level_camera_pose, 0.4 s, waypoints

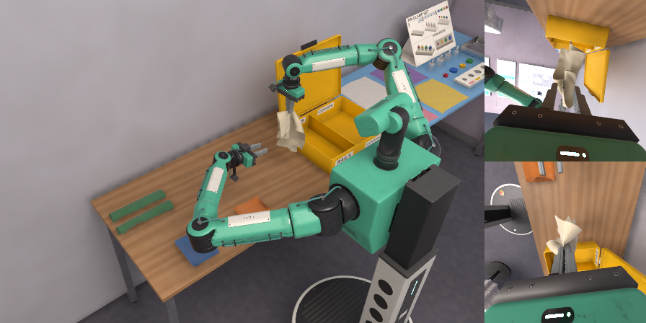R 182 1146 1581, 1 100 1, -68 -1 73, 2. L 63 1259 1466, 77 17 61, -62 0 79, 31. Base. Camera 1519, -1 67 74, 100 1 0
R546787645501600501432499573002 L516815616577517561438500579031 B500500500

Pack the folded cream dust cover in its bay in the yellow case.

R546787645501600501432499573000 L524810622578517560439500579028
